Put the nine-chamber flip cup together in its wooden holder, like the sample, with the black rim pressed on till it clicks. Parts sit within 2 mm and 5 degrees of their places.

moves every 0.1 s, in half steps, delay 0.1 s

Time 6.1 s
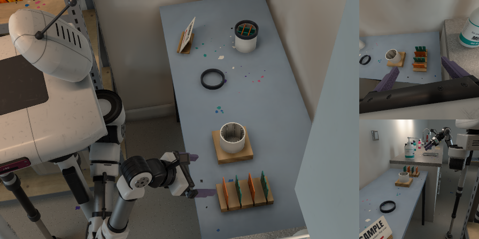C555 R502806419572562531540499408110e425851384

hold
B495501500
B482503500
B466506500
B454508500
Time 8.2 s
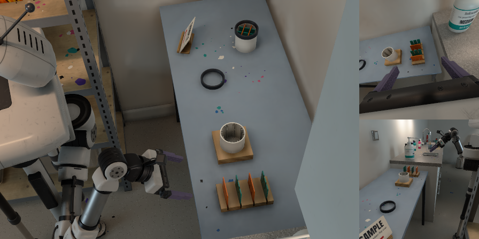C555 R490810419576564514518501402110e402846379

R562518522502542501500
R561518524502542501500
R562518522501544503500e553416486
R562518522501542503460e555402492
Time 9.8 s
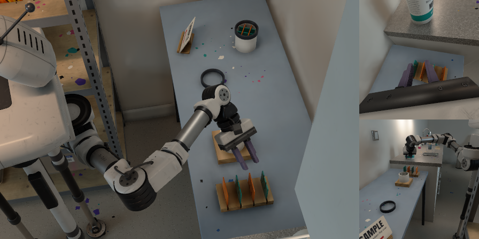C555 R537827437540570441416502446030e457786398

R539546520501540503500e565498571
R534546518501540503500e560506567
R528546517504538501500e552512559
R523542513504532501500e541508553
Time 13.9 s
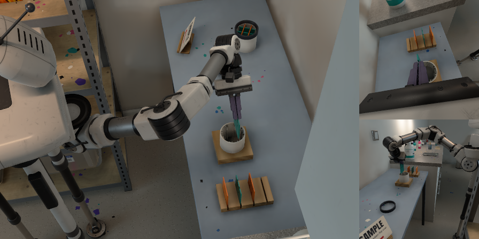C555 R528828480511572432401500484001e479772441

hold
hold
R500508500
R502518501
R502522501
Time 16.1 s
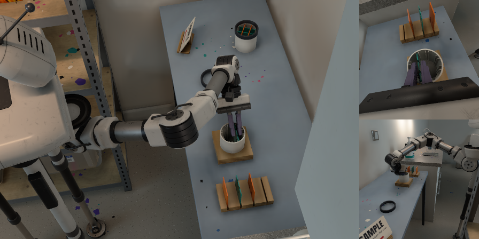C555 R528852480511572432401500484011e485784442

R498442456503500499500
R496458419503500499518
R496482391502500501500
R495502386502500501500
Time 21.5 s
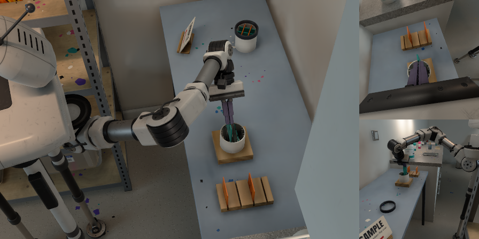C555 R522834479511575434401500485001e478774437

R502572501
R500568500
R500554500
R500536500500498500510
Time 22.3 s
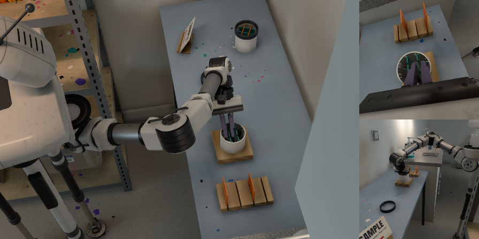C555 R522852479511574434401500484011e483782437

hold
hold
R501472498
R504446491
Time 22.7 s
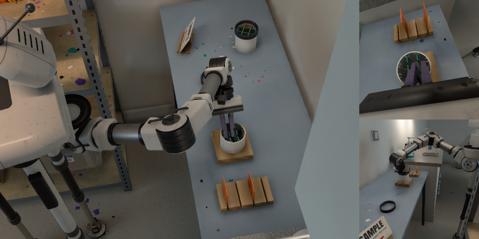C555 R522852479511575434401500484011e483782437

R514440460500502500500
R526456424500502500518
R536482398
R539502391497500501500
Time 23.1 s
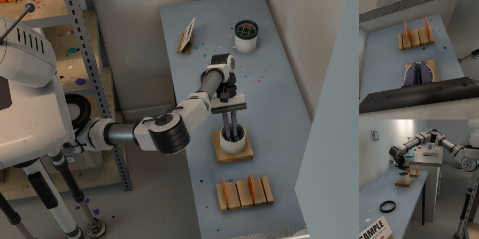C555 R525842471510575434401500485011e478777432

R540512389
R541514391
R534514402498500499500
R528512419e482512463
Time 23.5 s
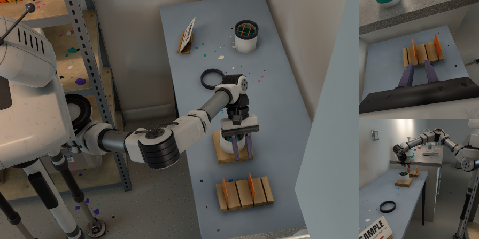C555 R533843450510574434401499485029e472777421

R517506451
R509502478
hold
R500500500
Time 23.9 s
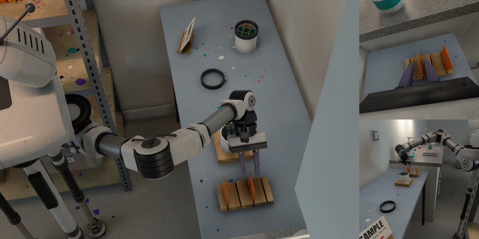C555 R537845438510574433401500485029e469778415

hold
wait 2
R501512492
R503522482500500500470
R505530476
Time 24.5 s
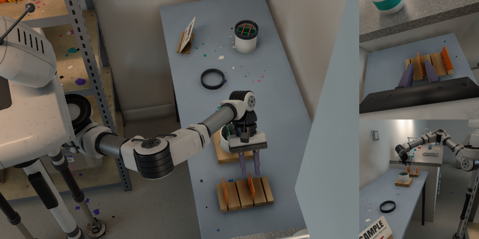C555 R537846438510573433401500485029e469778415

R504528478
R503518486
hold
R500500500
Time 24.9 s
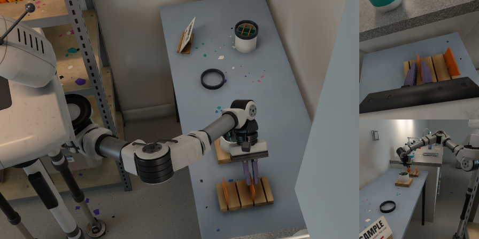C555 R538851433510573433401500485005e469781413

hold
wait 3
R500476500
R500452500500494500500
R501438503500482500500e473472487
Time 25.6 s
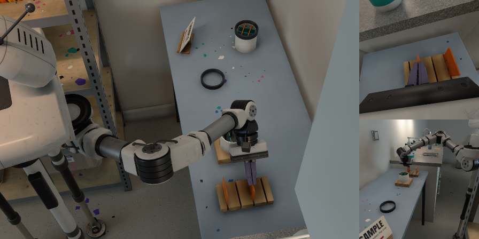C555 R538850433510573433401500485001e469780413

R504440506500468500500e469488470
R505446510500460500500e466500461
R503452514500458500500e469510460
R501456520498458499500e468506466
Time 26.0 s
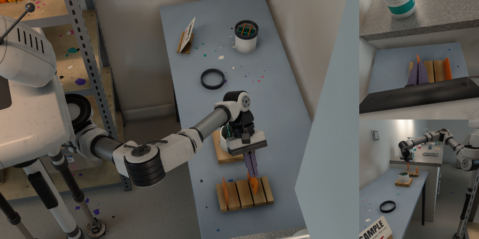C555 R538839434520574436405500470001e463777408

R499460525500460500500e474512468
R496466531500460500500e478518470
R495472535500458500500e477514472
R495478541500458500500
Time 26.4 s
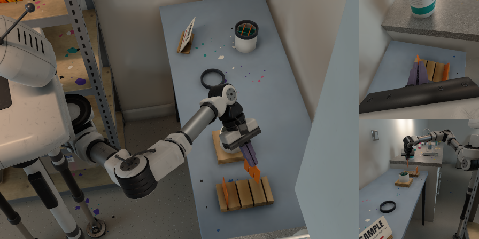C555 R538829440540574446419500441001e457779402

R492482546500458500500e484518476
R488488551500458500500e494538476
R488492553500460500500e495534479
R485496559500460500500
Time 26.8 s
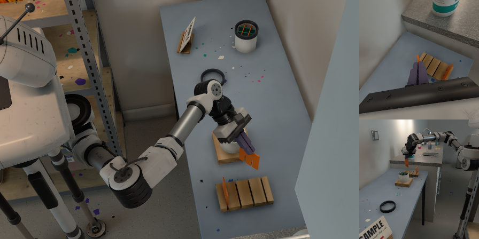C555 R536826449555573459440500420001e454783397

R486500563501458498500
R482504566500458500500
R482504566502458501500
R482506568502458501500
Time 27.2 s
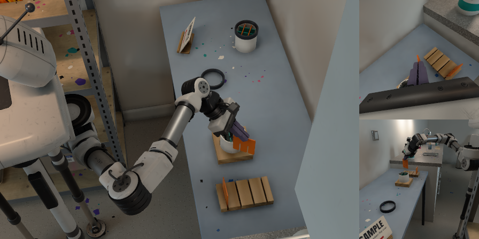C555 R533825461564573477466500406001e453787395

R482504566500458500500
R480504567500458500500
R480504567500460500500
R482504557500464500500
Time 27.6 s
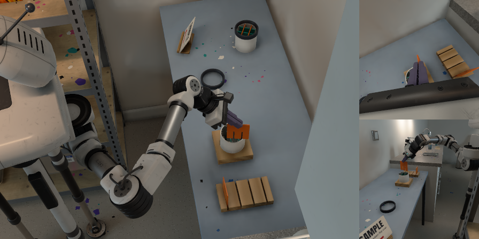C555 R529826475568573496494500400001e454790394

R486502546500470500500
R492502527502482501500
R497502514502492501500
hold
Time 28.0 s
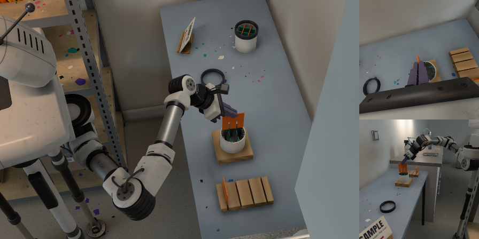C555 R526827484567573510515501401001e455793394

hold
R500500500
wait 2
R500508500
R500516500
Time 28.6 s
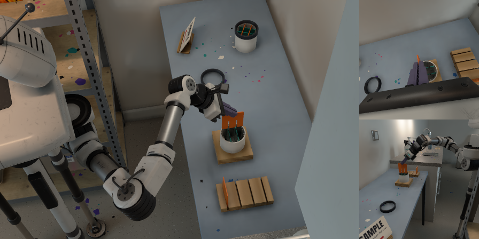C555 R526827485567573511516501401001e455793394

R500522500
R500524500
R498532499
R500544500
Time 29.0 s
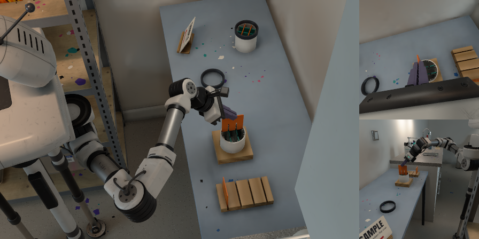C555 R526831485567573511515501401001e456795394

R500554500
R500560500
R500562500
R499558502
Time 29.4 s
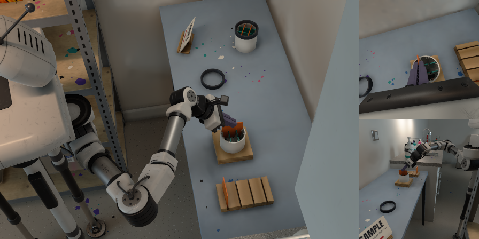C555 R526842485567573511516501401001e457800393

R499544502
R500528500498500499510
R498514499
Re501494503
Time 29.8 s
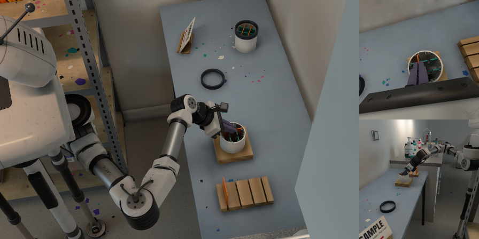C555 R526850485567573511516501401001e458805393

hold
hold
hold
hold
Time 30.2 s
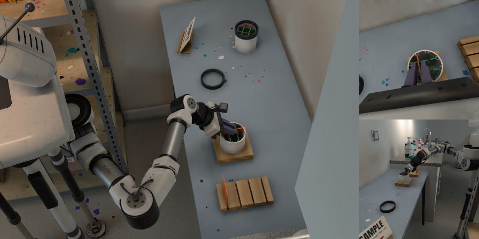C555 R526851485567573511515500401011e458805393

hold
R501478498500504500500
R501458496502510501500
R500450489502522501500
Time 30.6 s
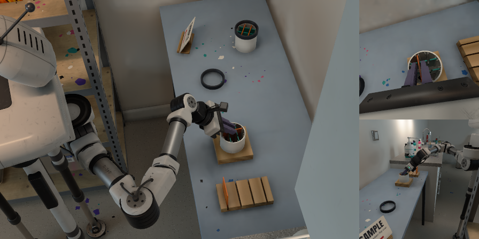C555 R526848485567573510514500401011e458804393

R497460480499534502518
R497472471499540502500
R497482464500542500500
R495492459500542500500
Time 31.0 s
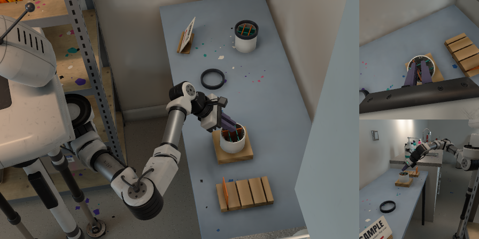C555 R526841481567574497495501400011e460798396

R494496461500542500500
R493498458500540500500
R492502456502540501500e504482512
R491504451501542503500e503486508
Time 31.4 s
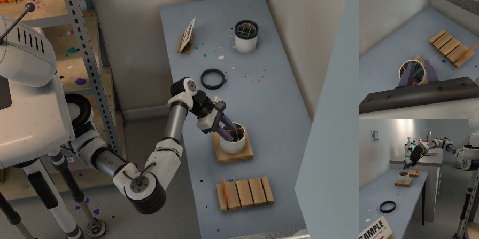C555 R525840473564574478466501406029e462795399

R492506450499542502500e503488508
R490508449499540502500e495472507
R490508449500540500500e491462507
R488506448500542500500e494474504
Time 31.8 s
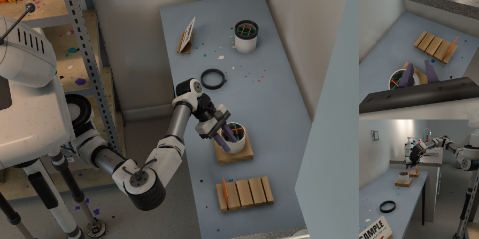C555 R523841463554575461441501419029e462791400

R488508448500542500500
R488508448501542503500
R488508448501542503500e495484502
R488506450500540500500e491468507
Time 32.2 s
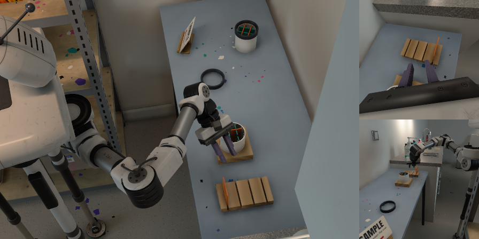C555 R520843451538575447418501443029e461788401

R488506450500540500500e491474505
R486508449500540500500
R487508452499540502500
R488506461499536502500
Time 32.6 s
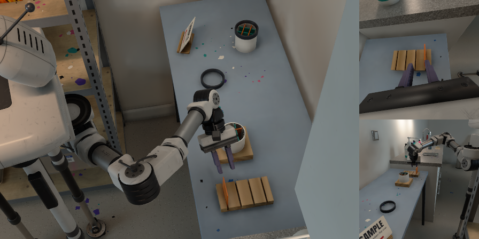C555 R518844441522575438405501468029e460784401

R492504471502530501500e499492504
R495502481e493478506
R497500490500506500500e493474508
R499500497e496486505
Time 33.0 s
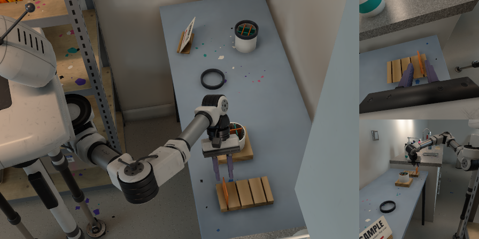C555 R516845435510576436401500484029e459783401

hold
hold
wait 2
R502512490
R504524480500500500470
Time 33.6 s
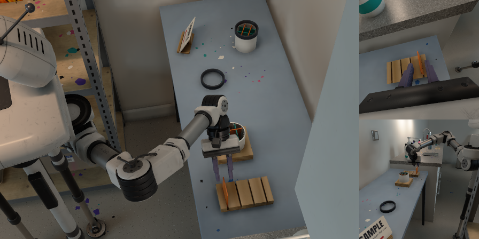C555 R516845435510576435401500485029e458781402

R504530474
R505526476
R502518484
hold
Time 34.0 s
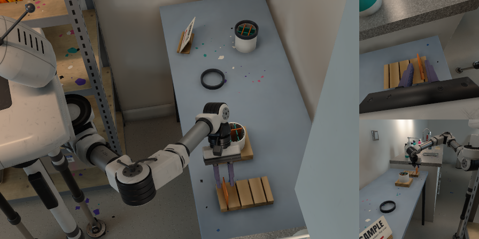C555 R517850431510576435401500485029e457784399

hold
hold
hold
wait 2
R500476500500498500500
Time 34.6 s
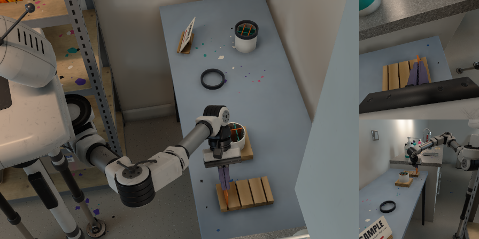C555 R517851430510576435401500485001e457784399

R502452501500494500500
R503440503500482500500
R506444507500468500500
R507450509499460502500e468500477
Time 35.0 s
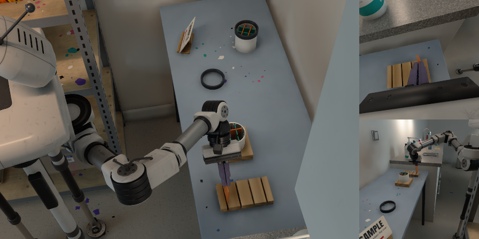C555 R517844430514576436402500479001e454780399

R507454514500460500500e471514471
R509460516500460500500e473510476
R509462521498460499500
R509466527500458500500
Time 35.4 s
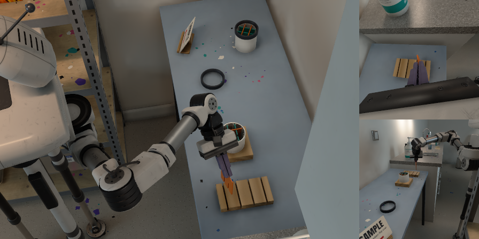C555 R519835432528576441410500456001e448780394

R511472532500458500500
R511476537500458500500
R509480542500458500500
R510486547500458500500e496522488
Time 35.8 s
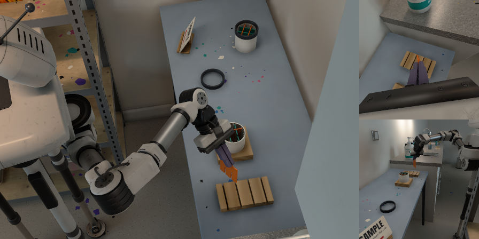C555 R521829438544576452426500432001e443779392

R511490549500460500500e511548483
R513496555502460501500e518550488
R511498558502460501500
R510502562500458500500
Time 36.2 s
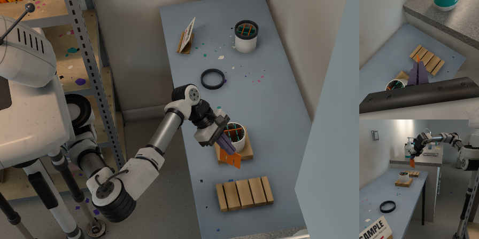C555 R523826449557576469452500412001e444786389

R511504565501458498500
R510506566501458498500
R510506566500458500500
R508504566500458500500
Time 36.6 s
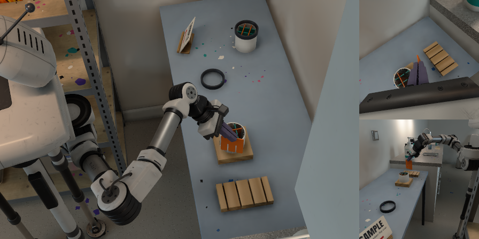C555 R525826462564576486479500402001e447790389

R509504564502460501500
R508504555502464501500
R507504543500470500500
R502502527500482500500
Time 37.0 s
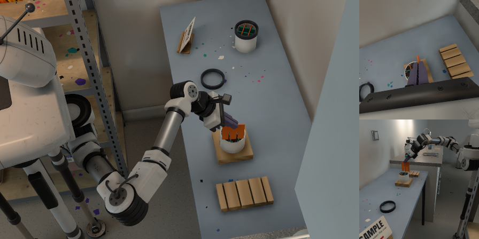C555 R527827475565576505507500400001e451794391

R500502515500492500500
hold
hold
hold
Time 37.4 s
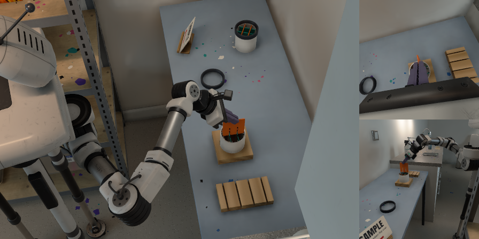C555 R527828479564576510515500401001e452795391

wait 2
R500508500
R500518500500498500500
R502530501
R503536499
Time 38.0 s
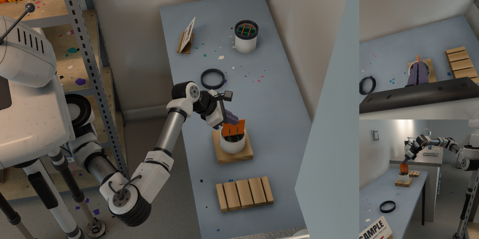C555 R527829479564576510515500401001e452796391

R500550500
R500562500
R500570500
R500568500
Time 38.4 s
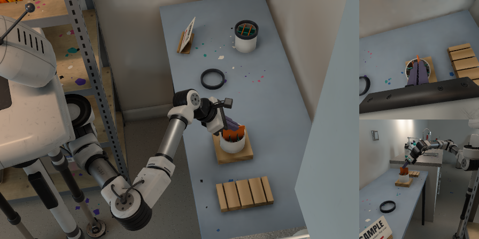C555 R527839478564576511516500401001e453801390

R500554500
R498536499500500500510
R498518499
hold
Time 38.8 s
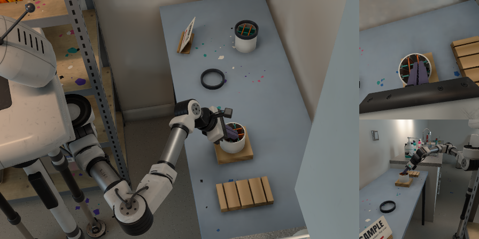C555 R527850478564576511516500401001e453807389

hold
hold
hold
hold
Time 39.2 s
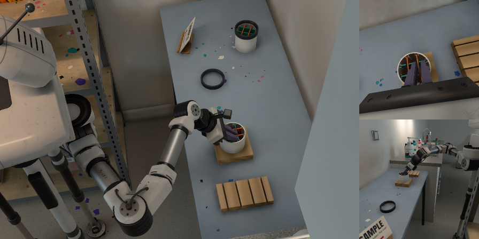C555 R527850478565575511516500401011e453808389

hold
R500474504500498500500
R498448516500494500500
R488444551501484498500
R478464588501478498540
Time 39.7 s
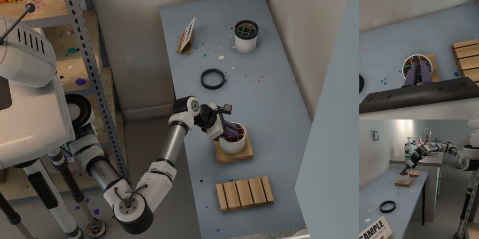C555 R527844480564575512518500402011e453805390

R473486612501476498540e560482549
R471500618501476498540
R469508617501476498540
R469514617503478499540
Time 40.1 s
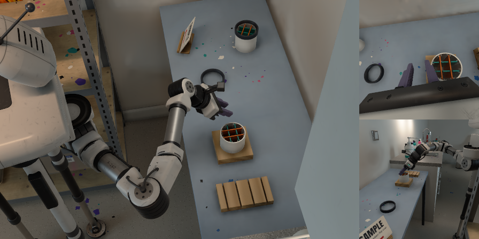C555 R521842502562575523535500406037e464801399

R472518616503478499540
R472524616501478498540
R471532611501476498540
R472540609501476498536e550518580
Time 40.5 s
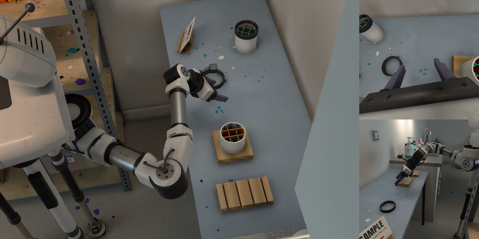C555 R515846526559574533549500413081e477803413

R471548607503478499500e545522578
R472552603503478499500
R475550591501480498500
R481540576501482498500
